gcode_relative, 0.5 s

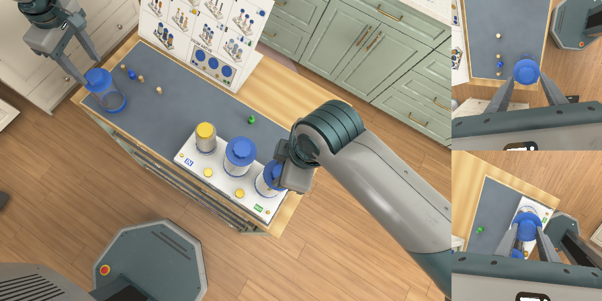R 549 -198 200, 0 0 -100, -96 -28 0, 43. L 509 356 197, 0 0 -100, -97 -26 0, 62. Base. Camera 350 -139 785, 28 13 -95, 55 -83 5

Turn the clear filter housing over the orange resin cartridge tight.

T1 G91 G1 X-0.2 Y0.4 Z-0.1 A0.1 B-0.1 C-7.3 S32.7
